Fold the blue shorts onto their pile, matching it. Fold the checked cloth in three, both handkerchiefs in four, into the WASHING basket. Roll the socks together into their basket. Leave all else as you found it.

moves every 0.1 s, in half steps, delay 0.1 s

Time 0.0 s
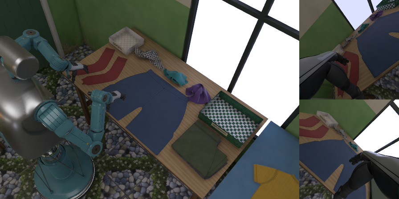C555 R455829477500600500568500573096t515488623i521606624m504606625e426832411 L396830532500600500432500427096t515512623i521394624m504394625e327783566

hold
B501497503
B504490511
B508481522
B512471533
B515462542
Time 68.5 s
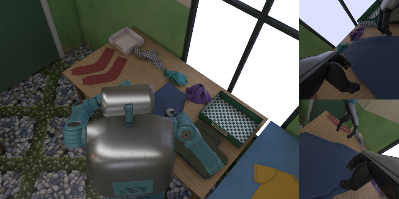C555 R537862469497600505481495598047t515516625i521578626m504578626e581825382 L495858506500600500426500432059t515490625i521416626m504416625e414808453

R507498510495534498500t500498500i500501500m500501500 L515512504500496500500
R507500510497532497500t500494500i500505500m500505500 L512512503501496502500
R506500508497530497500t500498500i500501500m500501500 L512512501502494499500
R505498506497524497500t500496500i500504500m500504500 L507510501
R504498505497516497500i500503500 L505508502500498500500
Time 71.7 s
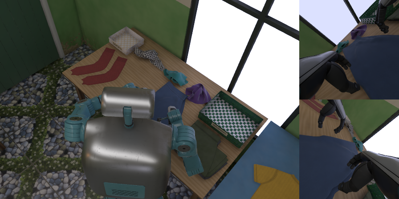C555 R539861472500600499513500599059t515510625i521584626m504584626e561837384 L498861507500600500430500429059t515490625i521416626m504416625e415811459

R477498522501492502500 L467500511500492500500 B497503480
R478500523501492502500 L466502511500492500500 B498502479
R479500525502490499500 L466500511500490500500 B498502478
R477500526500490500500 L466500511500490500500 B497503478
R473500523500490500500 L463500510500490500500 B497503478
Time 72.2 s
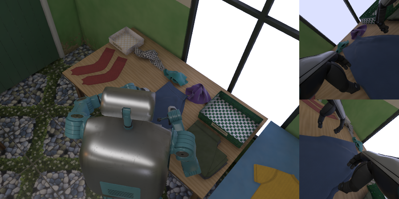C555 R539861472500600500513500599059t515510625i521584626m504584626e558837383 L499861507500600500430501429059t515490625i521416626m504416625e414811462

R473500523500490500500 L461500511500490500500 B497502477
R475500527500490500500 L464500512498490501500 B497502477
R477500526500490500500 L464500512499490503500 B497503477
R472500526500490500500 L461500511500490500500 B497503476
R472500526500490500500 L459500512500490500500 B496503476
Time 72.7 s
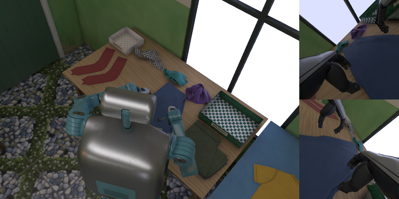C555 R539861472500600500512500599059t515510625i521584626m504584626e554837382 L498861507500600500430500428059t515490625i521416626m504416625e412811465

R475500527500490500500 L464500512500490500500 B496503476
R473500528501490502500 L464500512500490500500 B497503476
R471498529503490501500 L459500512500490500500 B497503476
R473500528502490499500 L459502512500490500500 B497503475
R474500525500490500500 L461500511500490500500e469492499 B497503475
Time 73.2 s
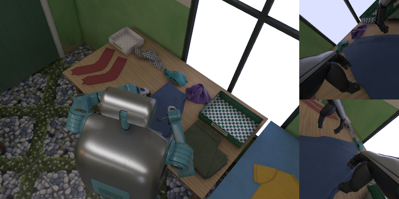C555 R538861472500600500513500599059t515510625i521584626m504584626e550836381 L498861507500600500430500429059t515490625i521416626m504416625e411811469

R474498525500490500500 L462500513500490500500 B497503476
R473500528500490500500 L462500513500490500500 B497502476
R473500528500490500500 L459500512500490500500 B497502476
R474500525500490500500 L462500513500490500500 B497503476
R472500526500490500500 L461500511500490500500 B497503476
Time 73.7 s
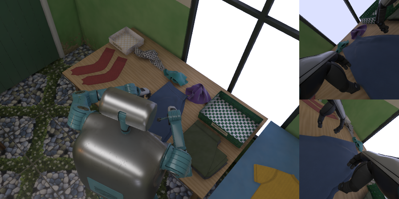C555 R539861472500600500513500599059t515510625i521584626m504584626e547835380 L498861507500600500430500429059t515490625i521416626m504416625e409810473

R472500526500490500500 L461500511500490500500 B497503476
R475500527501490502500 L464500512500490500500 B497503477
R474500525501490502500 L464502512500490500500 B497503477
R476500524500490500500 L464500512501490502500 B497502478
R476500524500490500500 L465500510501490502500 B497502478
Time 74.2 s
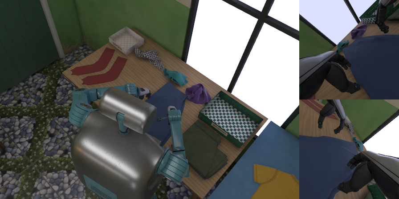C555 R538861472500600500513500599059t515510625i521584626m504584626e544833379 L498861507501600500430501429059t515490625i521416626m504416625e409809476

R476498524502492499500 L465500510500490500500 B497503479
R478500523502492499500 L466500511500492500500 B497503479
R478500523500492500500 L466500511498492501500 B497502479
R479500521500492500500 L469500510498492501500 B497502480
R479500521500492500500 L471500509500492500500 B498502481
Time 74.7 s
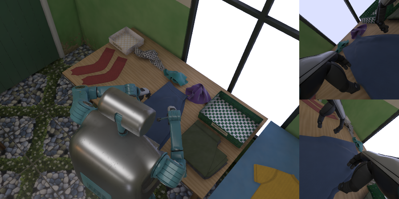C555 R539861472500600500513500599059t515510625i521584626m504584626e540831378 L498861507500600500430500428059t515490625i521416626m504416625e408807480

R479500521500492500500 L469500510500492500500 B498502482
R481500522500492500500 L471502509500492500500 B498502482
R482500519500492500500 L474500510500492500500 B497502483
R482498517500492500500 L474500510500494500500e479486503 B497502483
R482500517500494500500 L473500508500494500500 B498502484
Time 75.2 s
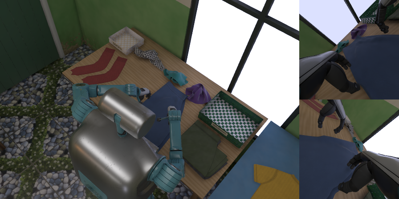C555 R538861472500600500512500599059t515510625i521584626m504584626e537829378 L498861507500600500430500428059t515490625i521416626m504416625e408805483

R483502516500494500500 L477500506500494500500 B499502485
R485500516500494500500 L479500507500494500500 B498502487
R487498515500494500500 L479500507500494500500 B498501487
R486498513 L480500505500496500500 B498501488
R488500512501496502500 L483500506500496500500 B499501489
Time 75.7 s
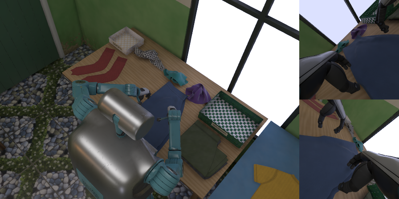C555 R538861472500600500512500599059t515510625i521584626m504584626e535827378 L498861507500600500430500428059t515490625i521416626m504416625e408803486

R490500511501496502500 L484500508500496500500 B499501490
R490500511500496500500 L485500505500496500500 B499501490
R491500509500496500500 L488500503500496500500 B499501491
R493500508502496499500 L488500503 B499501493
R493500508 L489500505500498500500 B499501494
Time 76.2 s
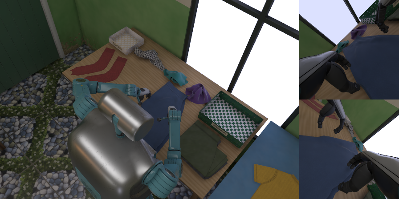C555 R539861472500600500513500599059t515510625i521584626m504584626e534826378 L498861507500600500430500429059t515490625i521416626m504416625e408802487

R494500505500498500500 L491500504500498500500 B499501495
R495500504 L495500503500498500500 B499501496
R497502503500498500500 L496500500500498500500 B500500497
L496500500 B500500498
R498500501 L498500501
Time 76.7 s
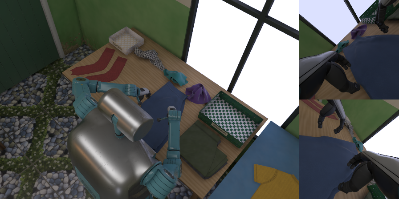C555 R538861472500600500512500599059t515510625i521584626m504584626e533826377 L498861507500600500430500428059t515490625i521416626m504416625e408801488

hold
hold
hold
R500502500500506500500 L502502499
R500506500500512500500e503500497 L503506501
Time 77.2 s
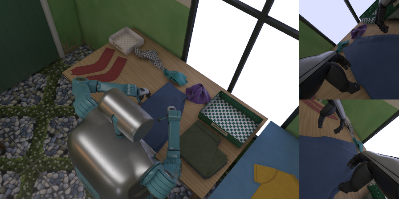C555 R538861472500600500514500599059t515510625i521584626m504584626e532826377 L498861507500600500430500429059t515490625i521416626m504416625e408801488

R497510499500516500500e507500497 L504510500
R500512500502522499500i500499500e509500496 L506514499t500499500
R498514501502526499500e505500497 L506516499t501500500m500501500
R498516501502528499500t501501500i500501500e503498501 L507516501
R497518499500528500500i500499500m500499500e501498502 L507516501502500499500i500501500
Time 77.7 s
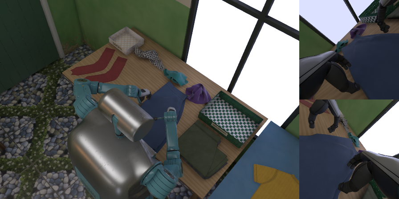C555 R538865472501600501534499594059t515510625i521584626m504584626e534826377 L499865507500600500430500429059t515490625i521416626m504416625e410803488

R498518501500528500500i500500499e500498504 L507518501i500499500
R498518501502528499500t500504500i500497500m500498500e501496506 L506520499t500496500i500502500m500502500
R498518501502528499500t500500499i500499500m500499500e500494509 L504518500t500499500i500501500m500501500
R499518498500528500500t499500500e498494510 L503518501t500497500i500503500m500501500
R499518498500528500500t500499500e499492512 L502520499t499501500i501500500
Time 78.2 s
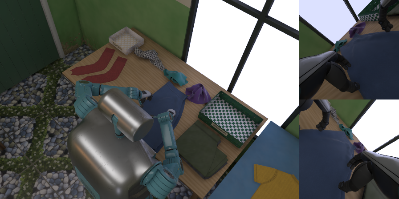C555 R537869472501600502555498583056t515512624i521582625m504582626e534825378 L501869508501600501430501428056t516488625i521417626m504418626e411805487

R498518501502524499500e501490513 L503520501502502499500
R500520500500520500500e501490513 L501518502
R500520500500512500500e502492510 L500518500
R501520502500506500500e505494506 L500520500i499500500
R500522500e506496504 L502522499
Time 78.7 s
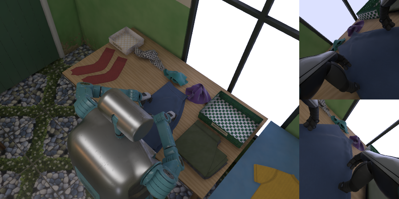C555 R537875472502600502569497572056t515511624i521582625m504582626e534822382 L501875508501600501429502429056t515489625i522417626m504418626e412808485

R500522500e503496503 L500522500
R500520500500502500500e503496503 L500520500
R500518500e504496505 L500520500
R500516500e504494505 L500516500
R500512500e503494503 L501512502
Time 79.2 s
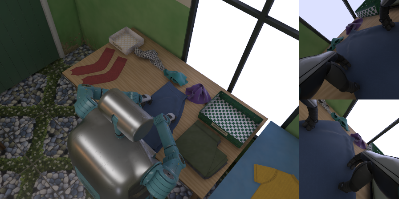C555 R537880472502600502570497571057t515511624i521582625m504582626e535821383 L501880508501600502429502429057t515489625i521417626m504418625e413810484

Re503498501
R502508499
Lt501499500i501500500m501499500
Lt501498500
Rt501503500i500498500m500498500 Lt501497500i500502500m501501500
Rt501508500i500496500 Lt501495500i500503500m500502500
Rt501515499i500491499m500495499 Lt501485498i500509499m500505499
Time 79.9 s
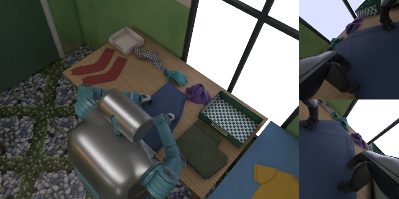C555 R537880473501600502570498571056t515511624i521582625m504582625e536820383 L501880508501600501430502429057t515490624i521418626m504418625e414810484

Rt501520498i500488499m500493499 Lt502476497i500515498m500508499
Rt501520497i500488499m500492499 Lt502472495i499517497m500510498
Rt501513498i500492499m500493499 Lt501481496i499513498m500509499
Rt500505499m500494499 Lt500493499i500506500m500507500
Rt500499501i500498500m500496500 Lt499502501
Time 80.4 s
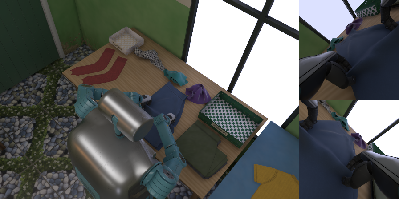C555 R537880473501600502570498571026t516530622i521569624m504574624e536821383 L502880508501600502429502429020t517465621i521434623m504428624e414810484

Rt500497501 Lt499504502i500501501
Rt500496501i500500501 Lt499504501m500504500
Rt500496501i500501500 Lt499504501i500499500m500502500
Rt499493502i500504501m500502501 Lt499508502i500495501m500498501
Rt499490502i500507501m500504501 Lt499512502i500491501m500494501
Rt499489502i500508501m500505501 Lt500512502i500490501m500493501
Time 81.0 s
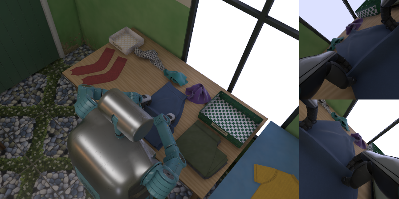C555 R537880473502600502570497571030t515527624i521570625m504572625e536821383 L502880508502600502429502429027t515472623i521432625m504430625e414810484

Rt500489500i500507500m500505500 Lt500512501i501490500m500493500
Rt500490500i500505500 L497508499t500511501i501493500m500495500
Rt500491500m500503500 Lt500510500i501495500m500496500
Rt500493501i500502500
Rt500501500i500499500m500500501 Lt500499500i500499500m500499500
